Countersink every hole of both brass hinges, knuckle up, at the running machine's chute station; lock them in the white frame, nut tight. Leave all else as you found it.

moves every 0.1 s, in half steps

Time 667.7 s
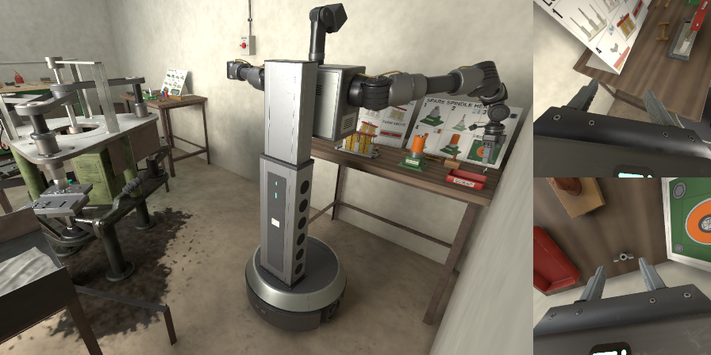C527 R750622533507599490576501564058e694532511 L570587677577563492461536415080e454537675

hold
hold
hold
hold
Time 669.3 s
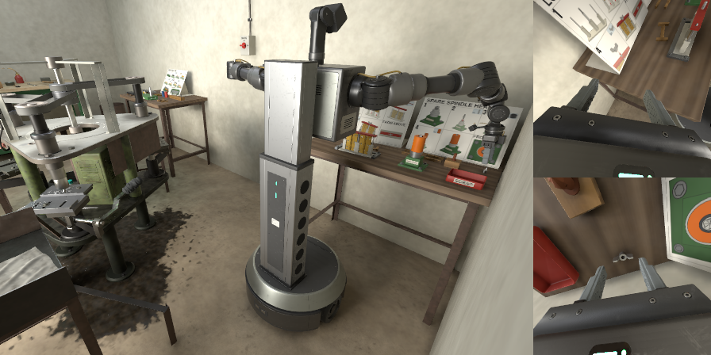C527 R750623533508599490577500564058e694532510 L570587677577563492461536415080e454537675

hold
hold
hold
hold
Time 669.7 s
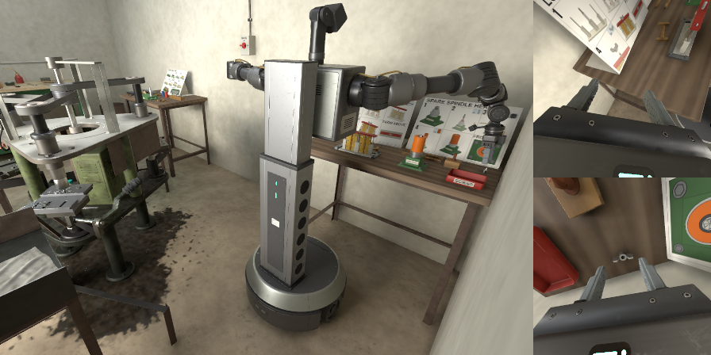C527 R750623533508599490577500564058e694532510 L570587677577563492461536415080e454537675

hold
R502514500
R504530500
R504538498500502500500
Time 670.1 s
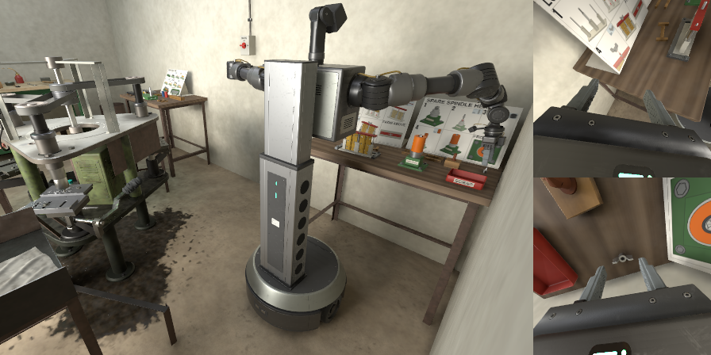C527 R750624533508599491577500564058e694534511 L570587677577563492461536415080e454537675

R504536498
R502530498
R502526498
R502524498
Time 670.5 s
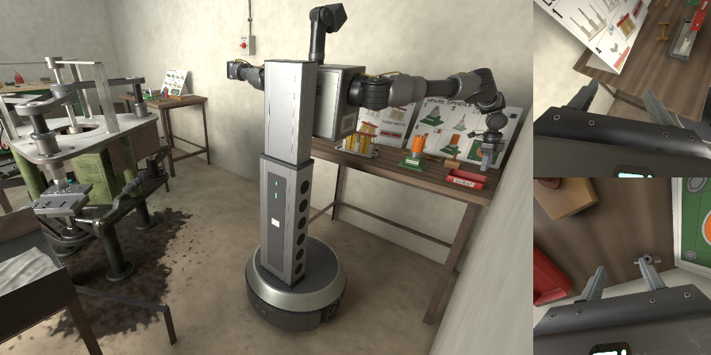C527 R750632533508599490577500564058e694538512 L570587677577563492461536415080e454537675

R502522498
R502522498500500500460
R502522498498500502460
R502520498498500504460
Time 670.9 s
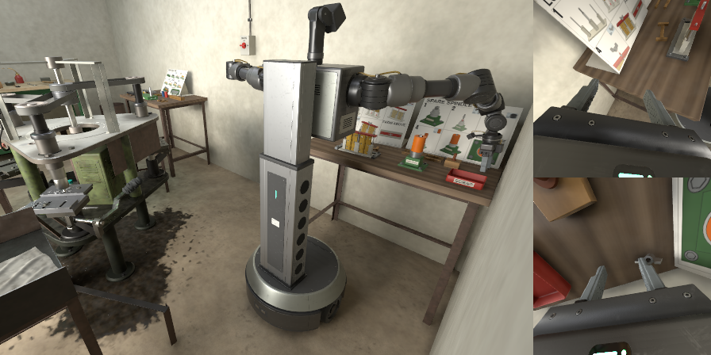C527 R751632533510599491577498564049e695539512 L569587677577563492461536415080e454537675

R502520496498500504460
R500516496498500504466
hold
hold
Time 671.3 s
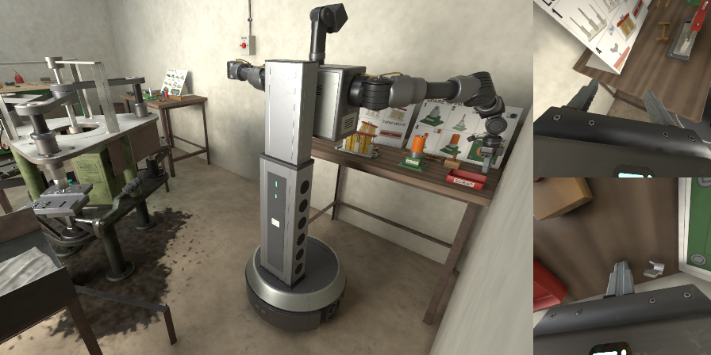C527 R751635533508599491577500564000e695541513 L570587677577563492461536415080e454537675

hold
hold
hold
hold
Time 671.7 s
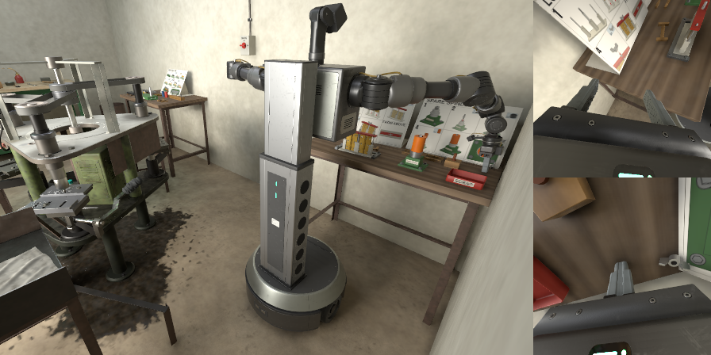C527 R751635533508599491577500564000e695540513 L570587677577563492461536415080e454537675

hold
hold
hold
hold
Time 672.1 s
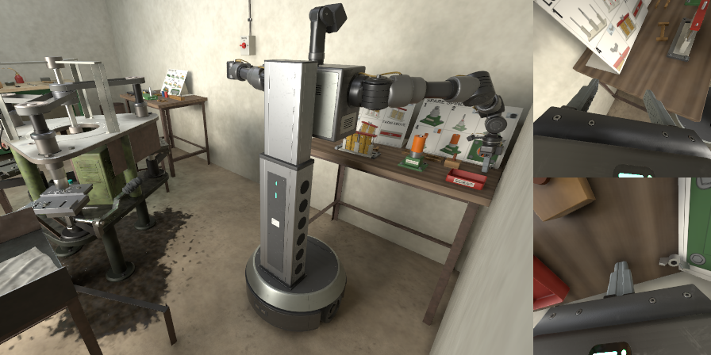C527 R751635533508599491577500564000e695540513 L570587677577563492461536415080e454537675

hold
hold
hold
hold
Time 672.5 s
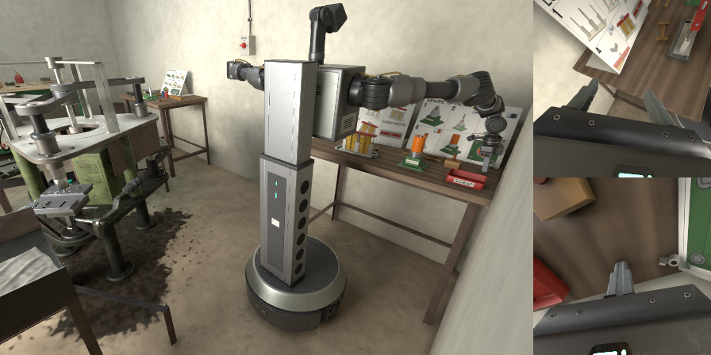C527 R751635533508599491577500564000e695540513 L570587677577563492461536415080e454537675

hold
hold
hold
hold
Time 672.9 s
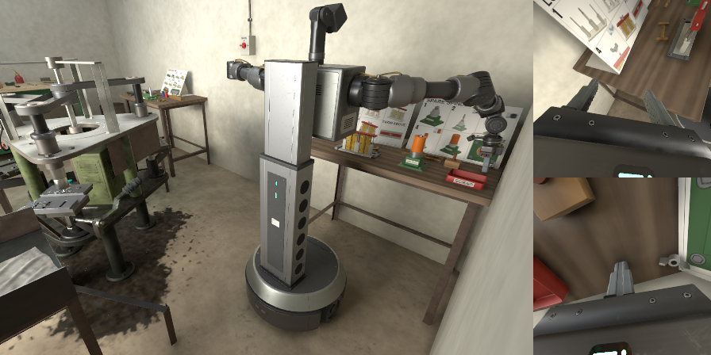C527 R751635533508599491577500564000e695540513 L570587677577563492461536415080e454537675

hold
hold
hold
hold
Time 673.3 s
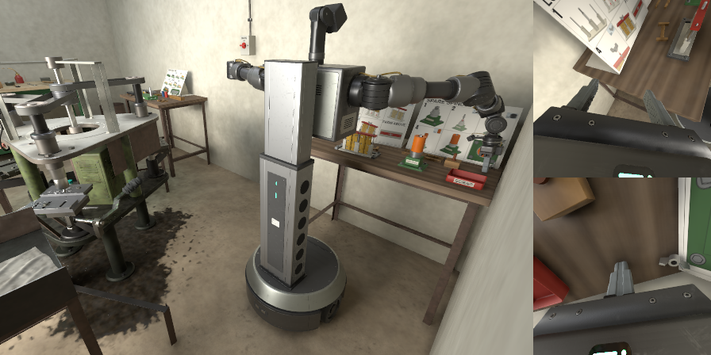C527 R751635533508599491577500564000e695540513 L570587677577563492461536415080e454537675

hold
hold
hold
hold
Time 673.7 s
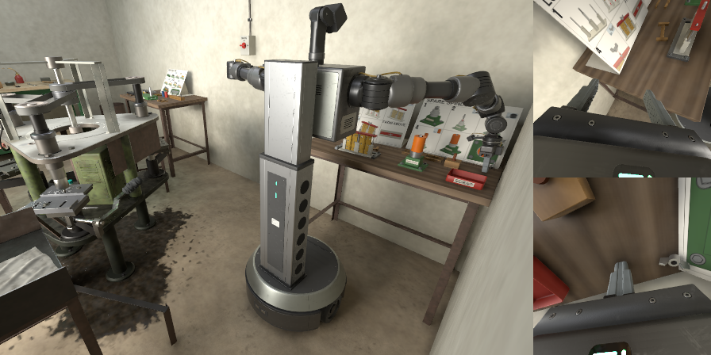C527 R751635533508599491577500564000e695540513 L570587677577563492461536415080e454537675

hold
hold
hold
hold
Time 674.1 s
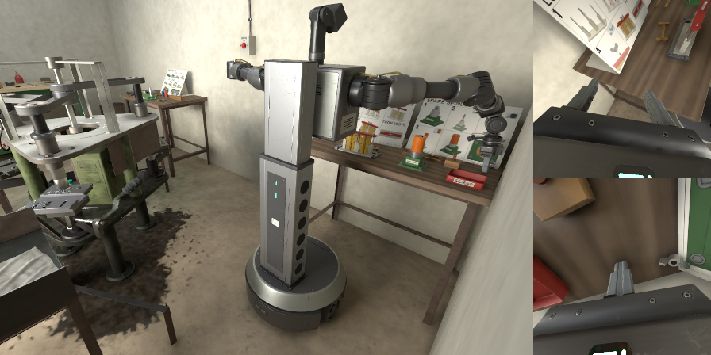C527 R751635533508599491577500564000e695540513 L570587677577563492461536415080e454537675

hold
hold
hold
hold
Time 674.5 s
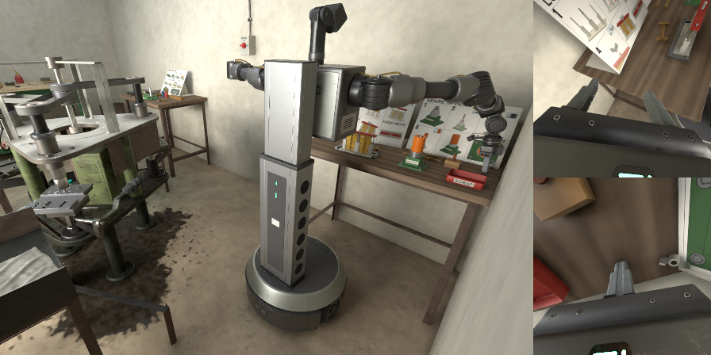C527 R751635533508599491577500564000e695540513 L570587677577563492461536415080e454537675

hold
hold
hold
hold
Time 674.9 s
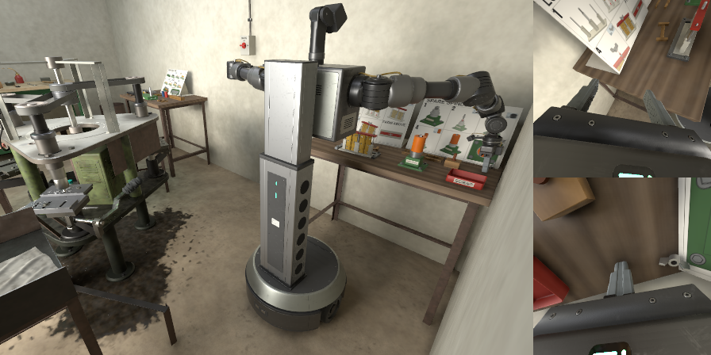C527 R751635533508599491577500564000e695540513 L570587677577563492461536415080e454537675

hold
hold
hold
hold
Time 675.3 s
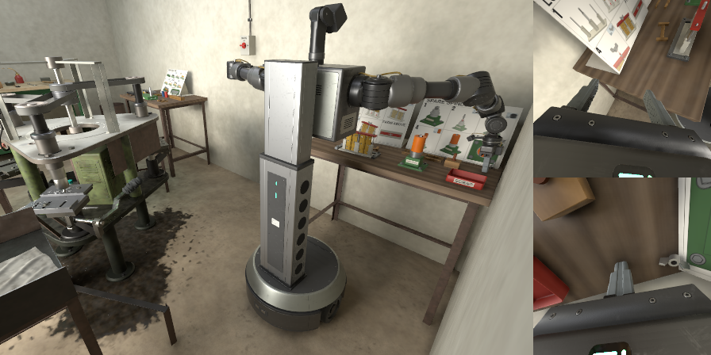C527 R751635533508599491577500564000e695540513 L570587677577563492461536415080e454537675

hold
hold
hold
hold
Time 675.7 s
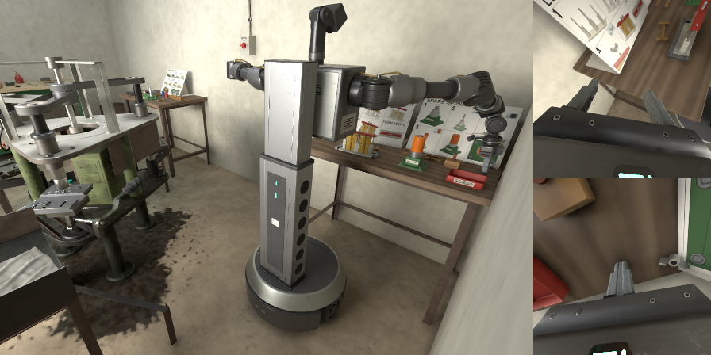C527 R751635533508599491577500564000e695540513 L570587677577563492461536415080e454537675

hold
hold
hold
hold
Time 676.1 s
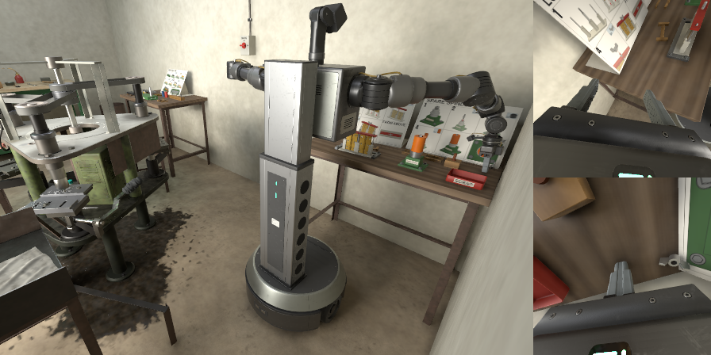C527 R751635533508599491577500564000e695540513 L570587677577563492461536415080e454537675

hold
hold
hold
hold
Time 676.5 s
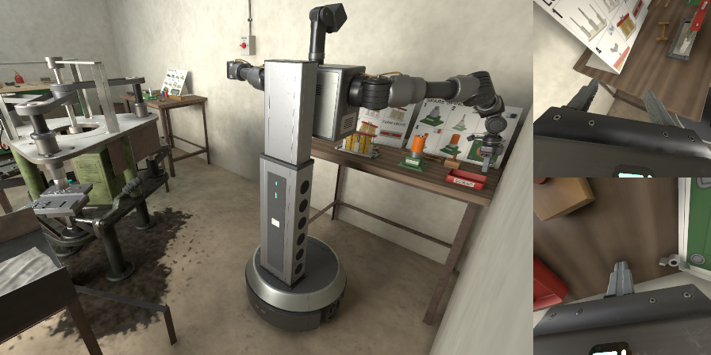C527 R751635533508599491577500564000e695540513 L570587677577563492461536415080e454537675

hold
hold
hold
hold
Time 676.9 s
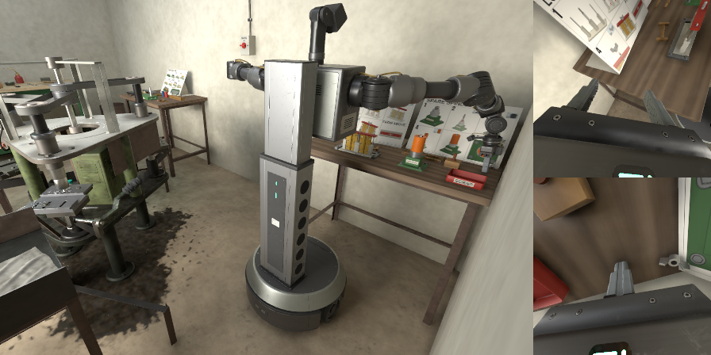C527 R751635533508599491577500564000e695540513 L570587677577563492461536415080e454537675

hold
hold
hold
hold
